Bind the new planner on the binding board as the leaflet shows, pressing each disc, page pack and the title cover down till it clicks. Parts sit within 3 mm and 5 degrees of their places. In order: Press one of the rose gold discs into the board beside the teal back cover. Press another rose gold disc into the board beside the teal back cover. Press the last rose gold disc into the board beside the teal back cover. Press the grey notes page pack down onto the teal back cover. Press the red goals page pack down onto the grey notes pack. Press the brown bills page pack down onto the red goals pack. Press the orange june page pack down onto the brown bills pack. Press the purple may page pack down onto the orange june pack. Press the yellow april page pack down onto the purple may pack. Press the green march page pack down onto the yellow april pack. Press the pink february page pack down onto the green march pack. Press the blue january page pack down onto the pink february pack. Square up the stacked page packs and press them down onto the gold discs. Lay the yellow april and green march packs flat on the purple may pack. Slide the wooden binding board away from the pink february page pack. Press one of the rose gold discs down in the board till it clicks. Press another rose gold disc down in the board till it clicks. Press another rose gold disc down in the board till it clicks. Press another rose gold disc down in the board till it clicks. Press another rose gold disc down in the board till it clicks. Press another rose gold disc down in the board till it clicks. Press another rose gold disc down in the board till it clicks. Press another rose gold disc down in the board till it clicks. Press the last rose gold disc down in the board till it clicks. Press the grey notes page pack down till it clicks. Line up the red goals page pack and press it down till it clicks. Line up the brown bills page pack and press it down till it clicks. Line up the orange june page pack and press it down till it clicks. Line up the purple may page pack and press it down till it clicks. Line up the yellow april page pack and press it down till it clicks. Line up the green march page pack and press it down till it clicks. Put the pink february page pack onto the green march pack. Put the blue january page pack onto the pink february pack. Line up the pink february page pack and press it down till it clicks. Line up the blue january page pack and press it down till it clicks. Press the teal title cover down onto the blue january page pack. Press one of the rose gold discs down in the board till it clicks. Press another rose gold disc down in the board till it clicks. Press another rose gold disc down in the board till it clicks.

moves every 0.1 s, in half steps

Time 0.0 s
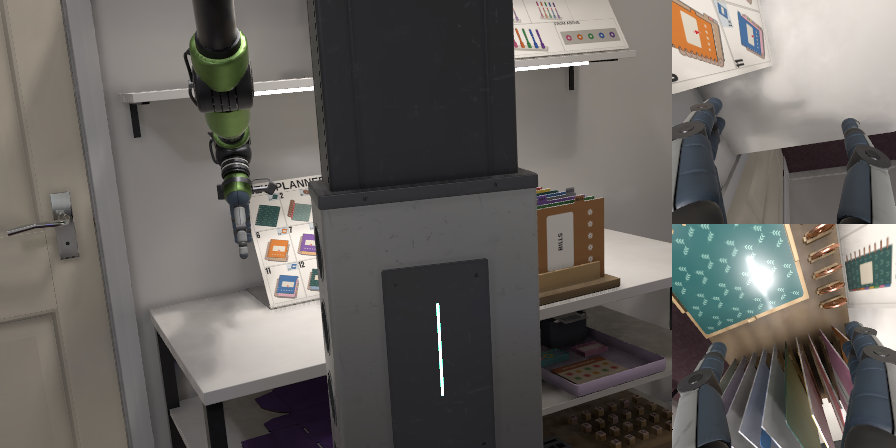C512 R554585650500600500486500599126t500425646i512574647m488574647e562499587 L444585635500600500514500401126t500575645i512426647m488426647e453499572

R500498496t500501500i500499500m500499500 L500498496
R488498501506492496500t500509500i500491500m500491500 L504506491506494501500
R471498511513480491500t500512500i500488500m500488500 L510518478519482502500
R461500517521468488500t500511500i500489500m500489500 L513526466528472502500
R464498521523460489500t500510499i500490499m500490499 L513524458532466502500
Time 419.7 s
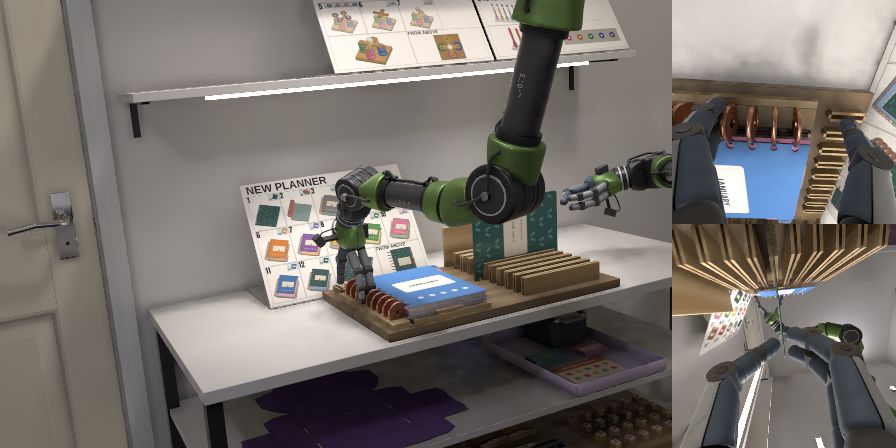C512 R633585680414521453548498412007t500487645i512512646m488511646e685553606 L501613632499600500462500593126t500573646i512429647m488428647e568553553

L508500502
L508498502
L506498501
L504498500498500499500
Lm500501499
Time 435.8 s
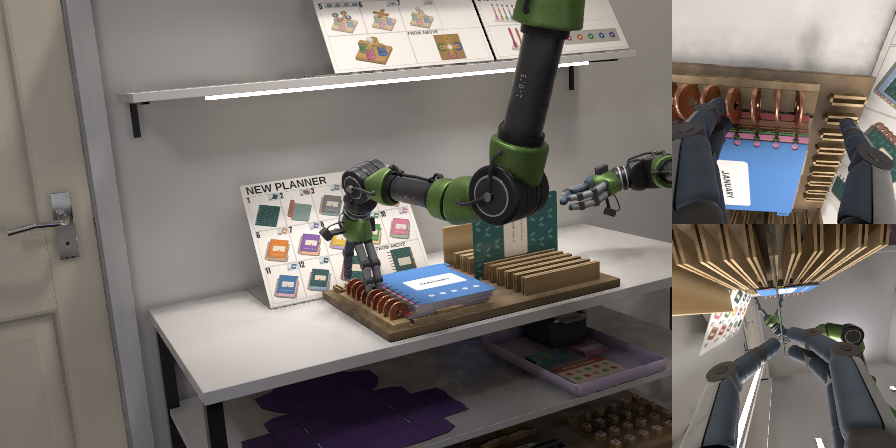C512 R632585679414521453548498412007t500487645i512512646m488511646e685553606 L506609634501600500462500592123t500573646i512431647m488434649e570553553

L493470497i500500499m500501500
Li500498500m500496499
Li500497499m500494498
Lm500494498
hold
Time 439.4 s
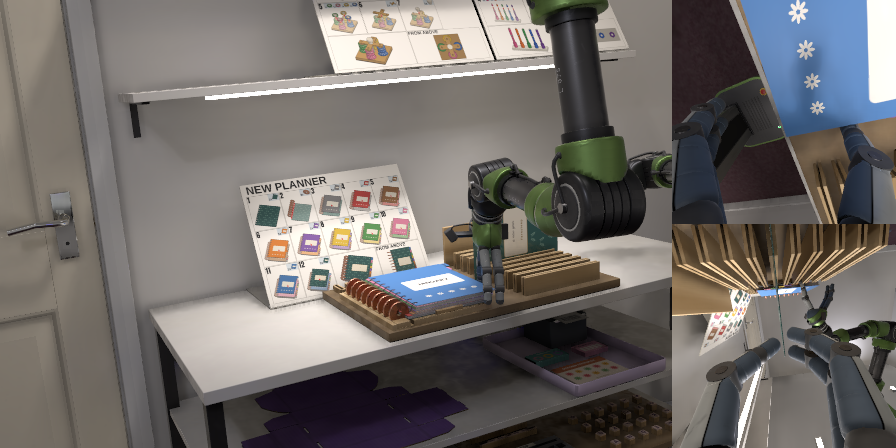C512 R633585680414521453548498412007t500487645i512512646m488511646e685553606 L568612606495599490501510599126t500573646i512429646m488429647e591552510

hold
Lt500499500
L499500497
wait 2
L497500497
L495500496t500498500
hold
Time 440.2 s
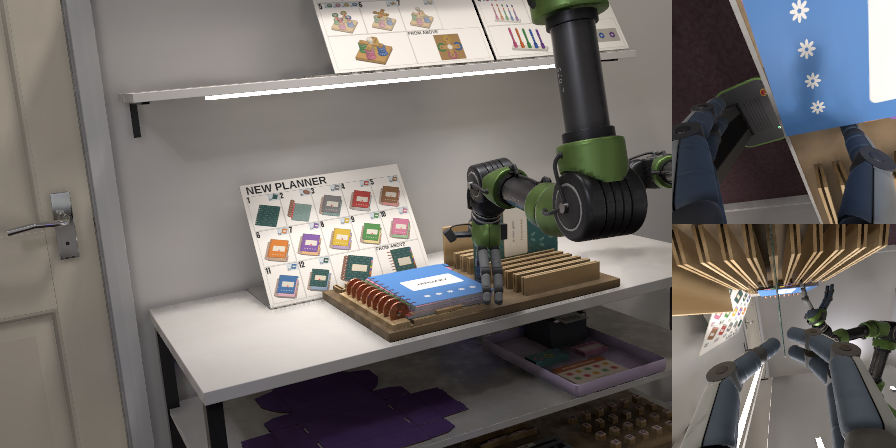C512 R633585680414521453548498412007t500487645i512512646m488511646e685553606 L568612606495599490501510599126t500573645i512429646m488429647e592552510

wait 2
L495500496
Lt500498501
hold
L496498498
hold
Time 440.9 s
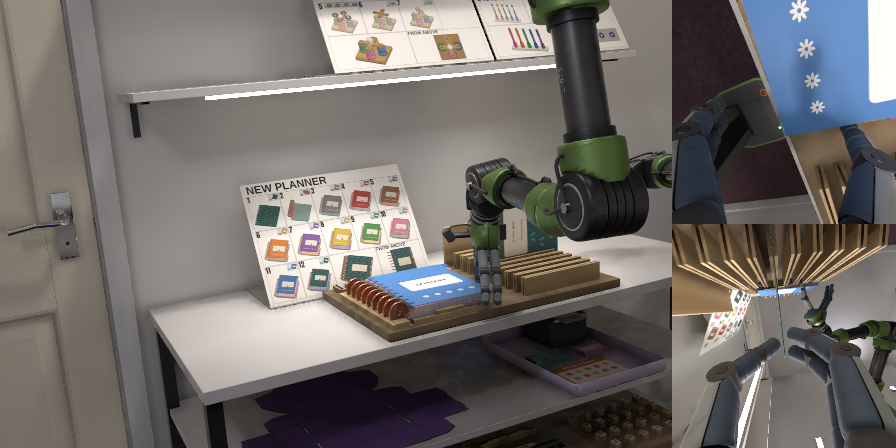C512 R633585680414521453548498412007t500487645i512512646m488511646e685553606 L567612605495599490502510599126t500573645i512429646m488429647e592552510

hold
Lt500498501
hold
L497500497
L495500496t500499501
hold
hold
Lt500498501
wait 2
L495500496
hold
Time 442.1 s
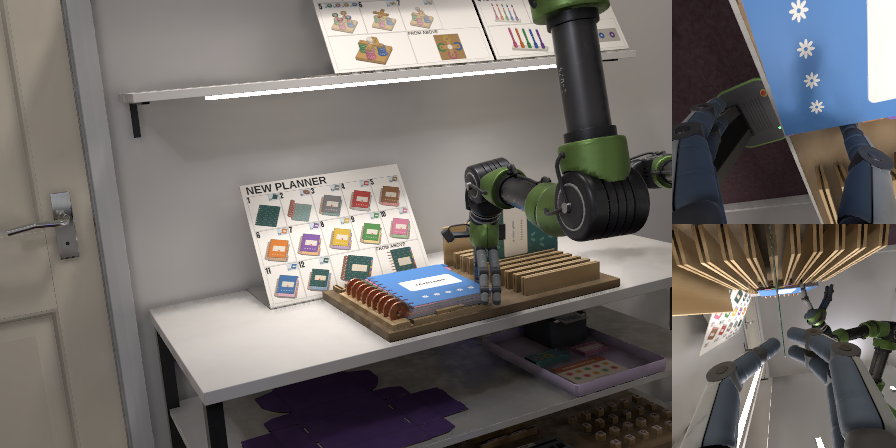C512 R633585680414521453548498412007t500487645i512512646m488511646e685553606 L567612605495599490502510599126t500573646i512429646m488429647e592552510

hold
Lt500497501
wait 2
L498494499
L500482500
L491458500500496500500
L474438499501494498500
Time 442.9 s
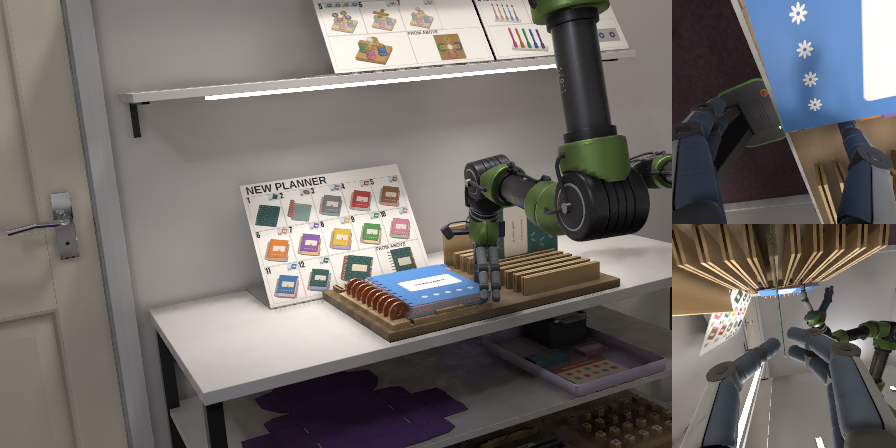C512 R633585680414521453548498412007t500487645i512512646m488511646e685553606 L566609605495599490501510599125t500571646i512429646m488429647e592552510

L439442498503490495500
L405462496506484492500t500501499
L379482495507480490500t500502499
L366490495508480488500
L364492495508480488500
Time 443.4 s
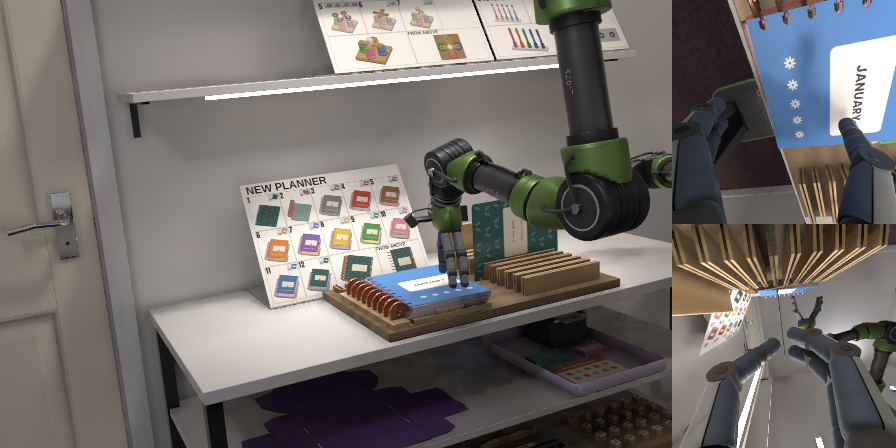C512 R633585680414521453548499412007t500487645i512512646m488511646e685553606 L547601605502600493491507599126t500572646i512429646m488429647e596554520

L363492492508480488500
L365492493507480490500
L365490493507480490500
L365490493507480490500
L365490493507480490500
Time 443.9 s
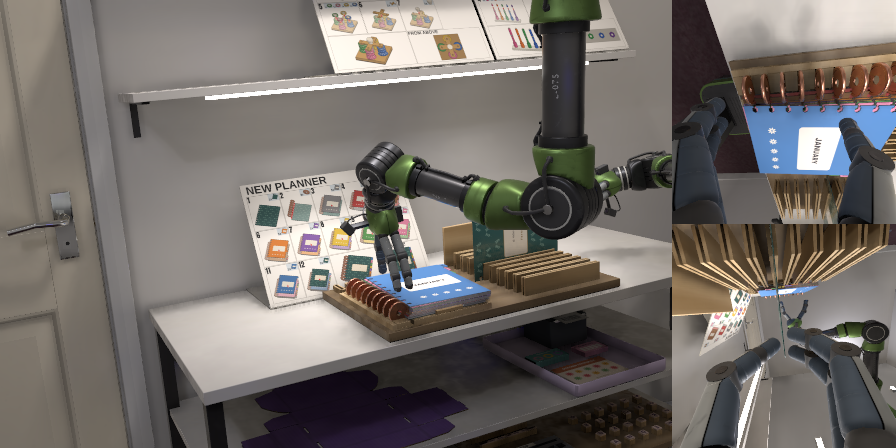C512 R633585680414521453548498412007t500487645i512512646m488511646e685553606 L518600604512599500477503597126t500572646i512429646m488429647e584556536

L365492493507480490500
L368492494507480490500
L388492495506482492500
L412492495505486494500
L449496496503492497500
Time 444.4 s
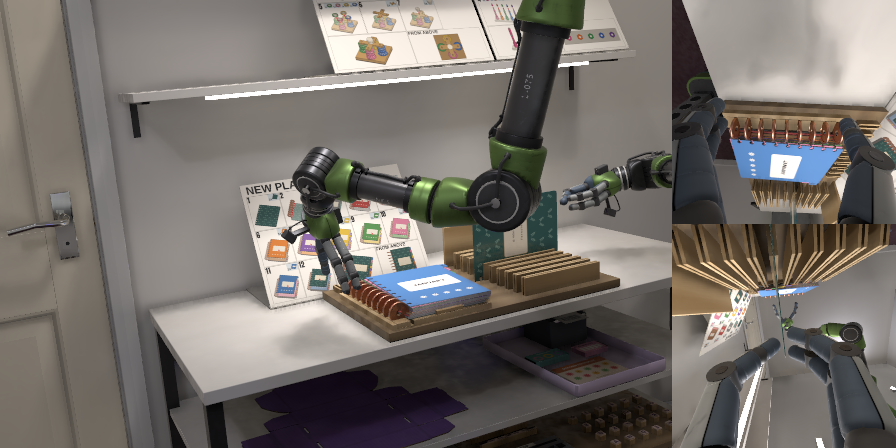C512 R632585680414521453548498412007t500487645i512512646m488511646e685553606 L492598604519598507464501593126t500572646i512429646m488429647e565553545

hold
L496498498
hold
hold
hold
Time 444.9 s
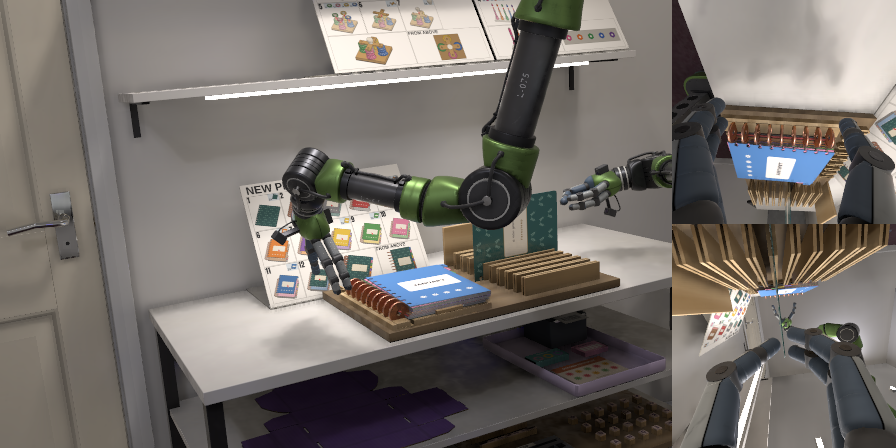C512 R633585679414521453548498412007t500487645i512512646m488511646e685553606 L489598604519598508462500593126t500572646i512429646m488429647e563553546

hold
L502500501
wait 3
L525498503499504502500
L549500507500508504500
L586504513499514506500
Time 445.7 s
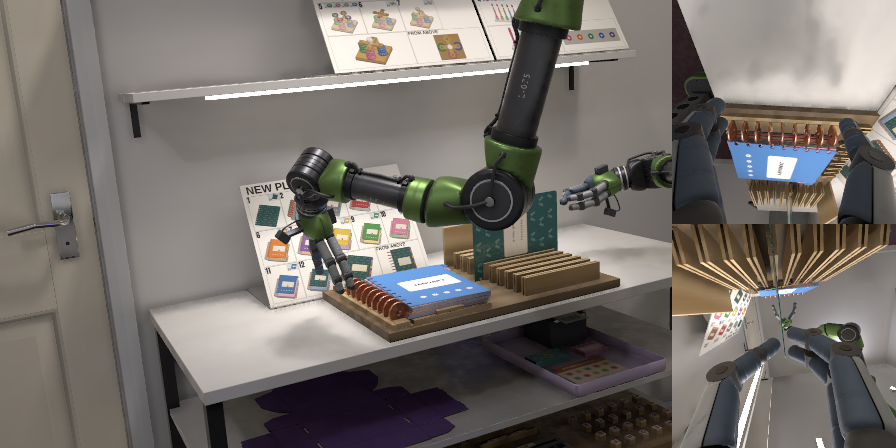C512 R632585679414521453548498412007t500487645i512512646m488511646e685553606 L492598605519598507464500593126t500572646i512429646m488429647e565553545

L611504518498516508500
L629506522498520510500
L633506522499520511500
L633508522499522511500
L631508521499520511500
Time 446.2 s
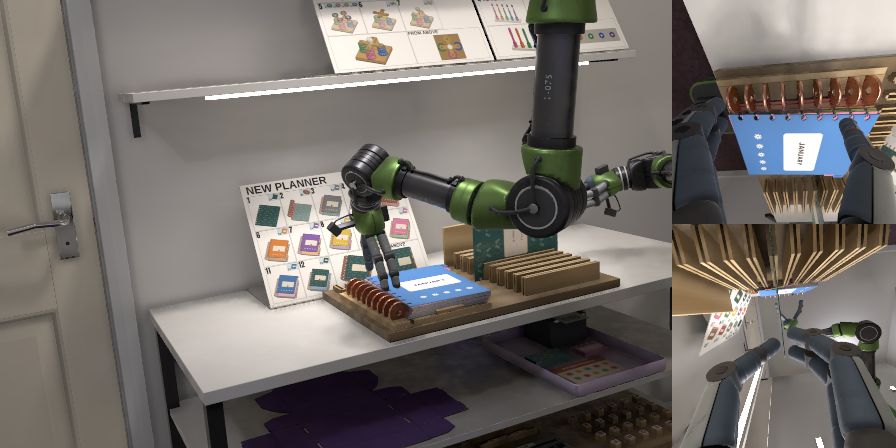C512 R633585679414521453548498412007t500487645i512512646m488511646e685553606 L518600609512599504477499597126t500572646i512429646m488429647e583556537

L630508523498522510500
L630506523498520510500
L630506523498522510500
L631506521499520511500
L631510521500520509500
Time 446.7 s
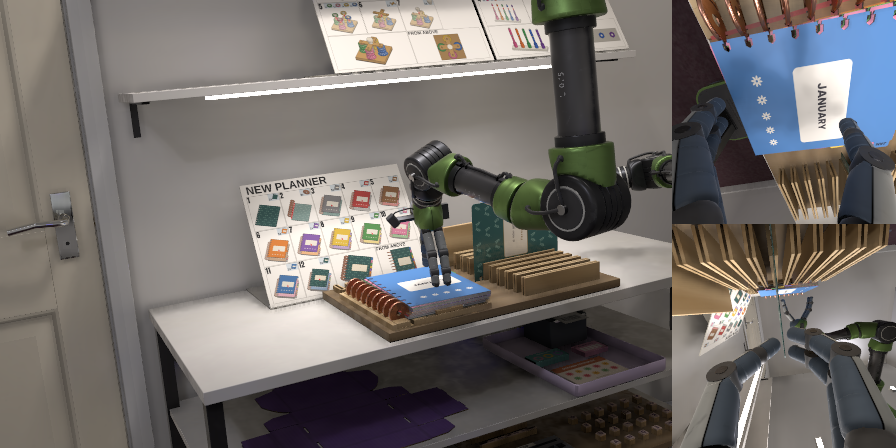C512 R633585680414521453548498412007t500487645i512512646m488511646e685553606 L546601614504600501493500600126t500572646i512429646m488429647e593555524

L628514519501518507500
L613524517500512504500
L592534511
L559544505500502500500
L530548501
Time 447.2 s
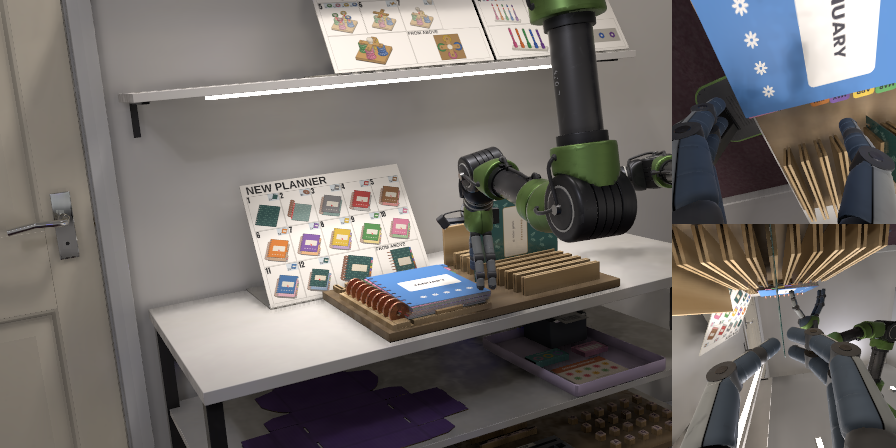C512 R633585680414521453548498412007t500487645i512512646m488511646e685553606 L568607617499600500501500600126t500572646i512429646m488429647e590554516

L510544498
L501534498
L499520497
hold
hold
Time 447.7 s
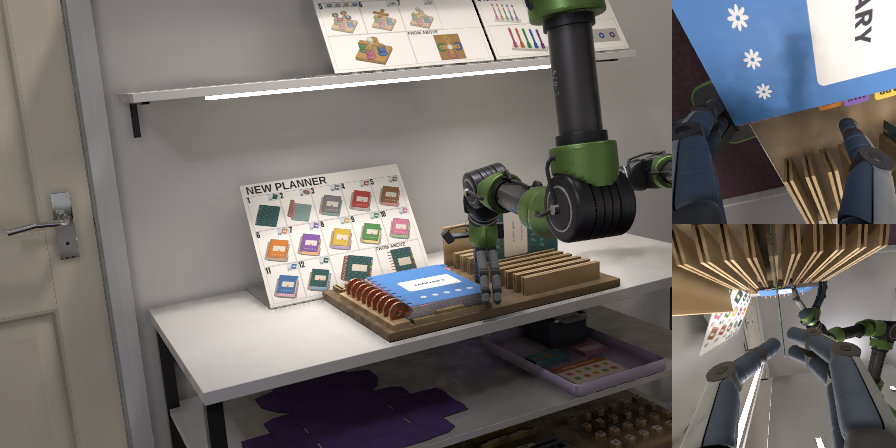C512 R633585680414521453548498412007t500487645i512512646m488511646e685553606 L569614617500600500501500600126t500572646i512429646m488429647e590554516

hold
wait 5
L497498505
L494498513
L496500518
L500500515
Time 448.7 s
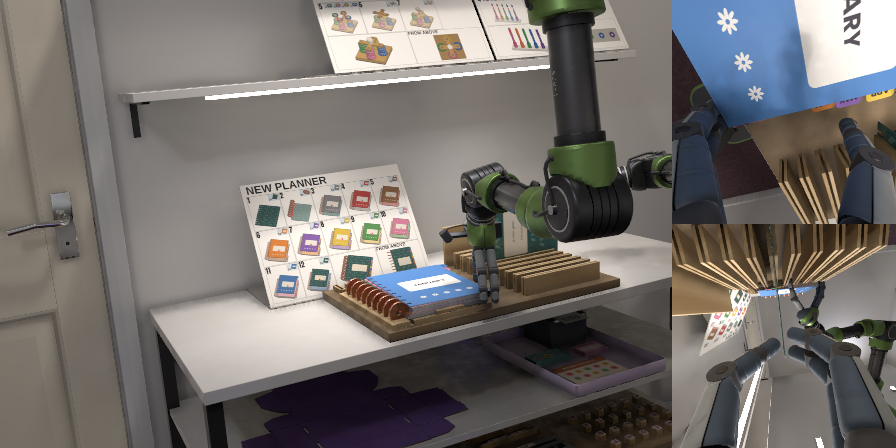C512 R633585680414521453548498412007t500487645i512512646m488511646e685553606 L569614619500600500501500600126t500572646i512429646m488429647e590554518

L503500512
L503498512
L502498510
L502498510i500501501
hold
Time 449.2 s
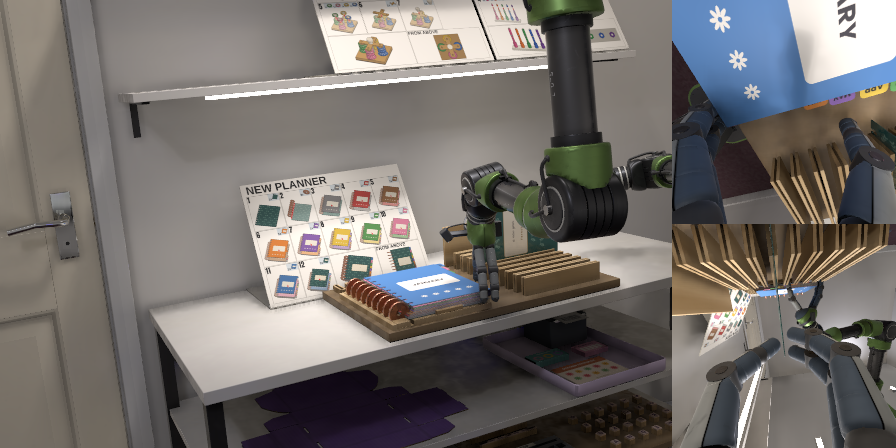C512 R633585679414521453548499412007t500487645i512512646m488511646e685553606 L569614622500600500501500600126t500572646i512426646m488429647e589555520

hold
Li500504502
Li500505502
hold
Li500506502
hold
L502492496i500506502
L501482494
L490458493500500500500i500506502
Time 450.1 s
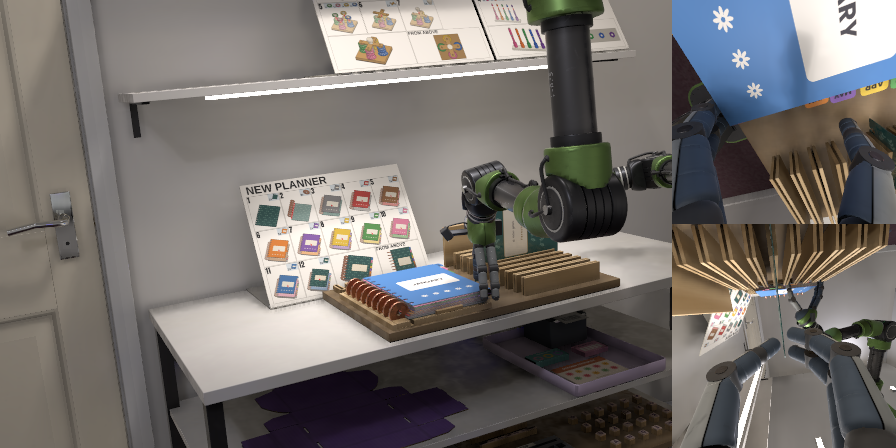C512 R633585680414521453548498412007t500487645i512512646m488511646e685553606 L569613622500600500501500600126t500572646i512429647m488429647e589555520

L472438498496496498500i500505501
L438442506493492497500i500503500
L406462514490488493500i500498499
L379480519488484492500i500496499
L369488521488482492500i500496499
